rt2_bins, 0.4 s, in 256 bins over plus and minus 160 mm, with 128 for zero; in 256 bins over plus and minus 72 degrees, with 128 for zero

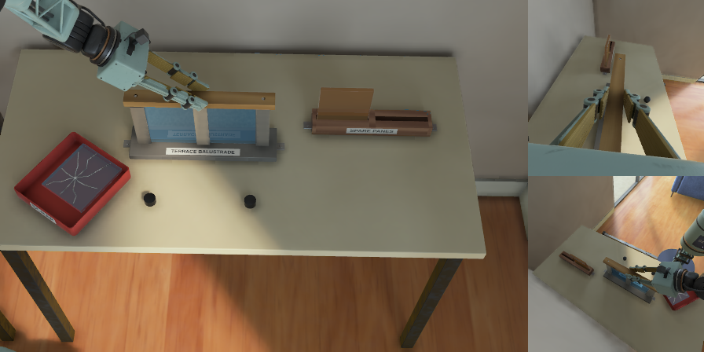R 763 -364 218, 0 -76 -65, -100 -1 0, 36. Camera -313 -532 1614, 52 0 -85, 2 -100 1

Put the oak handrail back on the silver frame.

0 128 128 119 128 128 129 216
